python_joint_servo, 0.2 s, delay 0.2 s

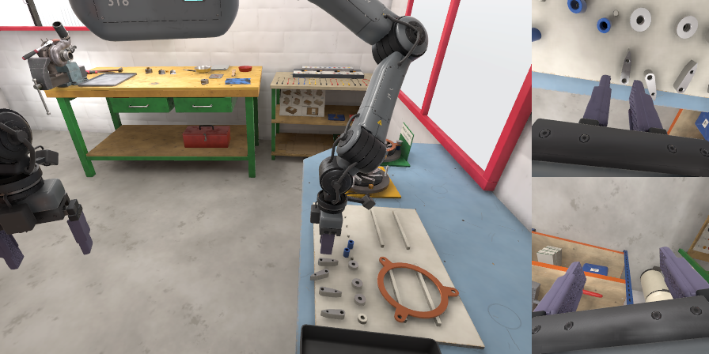R joints 65 56 -95 125 -76 -26 157, 308 -243 259, 0 0 -100, 0 100 0, 94. L joints 28 57 -80 100 -46 -36 -1, 273 305 74, 0 0 -100, 90 -43 0, 26. Torso joints 619. Base. Camera 753 -5 613, -82 25 -52, 30 95 -1
right.servo_j([1.126, 0.978, -1.655, 2.190, -1.333, -0.462, 2.738])
right.gripper.move(0.094)
left.servo_j([0.490, 0.998, -1.404, 1.743, -0.803, -0.621, -0.014])
left.gripper.move(0.026)
torso.move(0.619)
base.move(0.000, 0.000, 0.000)

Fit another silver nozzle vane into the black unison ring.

right.servo_j([1.126, 0.979, -1.655, 2.190, -1.332, -0.462, 2.737])
left.servo_j([0.480, 0.941, -1.400, 1.669, -0.786, -0.620, 0.009])
